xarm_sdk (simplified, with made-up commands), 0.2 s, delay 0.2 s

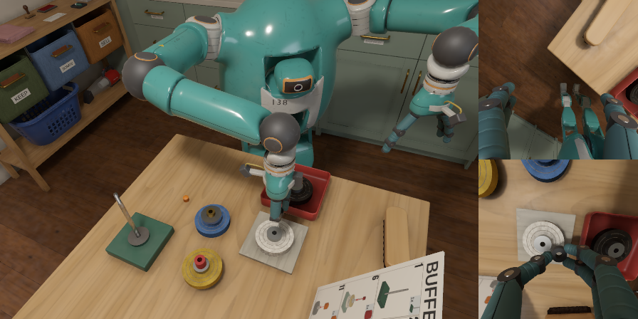R 506 -160 88, -1 1 -100, -88 47 2, 14, tips 0 -16 145, 12 17 147, -12 14 146. L 445 198 150, 1 0 -100, 0 -100 0, 126, tips 0 75 145, 12 -74 147, -12 -74 147. Base. Camera 919 -295 690, -70 10 -71, 21 97 -8
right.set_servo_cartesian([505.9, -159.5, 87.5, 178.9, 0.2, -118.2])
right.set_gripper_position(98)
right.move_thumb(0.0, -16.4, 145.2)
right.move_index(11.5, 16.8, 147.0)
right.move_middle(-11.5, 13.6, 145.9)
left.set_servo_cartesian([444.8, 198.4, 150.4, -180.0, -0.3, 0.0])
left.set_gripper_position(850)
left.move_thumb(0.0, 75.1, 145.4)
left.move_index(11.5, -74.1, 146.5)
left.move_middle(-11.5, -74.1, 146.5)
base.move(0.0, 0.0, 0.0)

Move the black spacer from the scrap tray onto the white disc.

right.set_servo_cartesian([533.0, -181.3, 67.3, 179.4, 0.0, -128.9])
right.set_gripper_position(1)
right.move_thumb(0.0, -10.4, 143.2)
right.move_index(11.5, 11.0, 145.5)
right.move_middle(-11.5, 9.7, 144.9)
base.move(0.1, -0.1, 0.0)
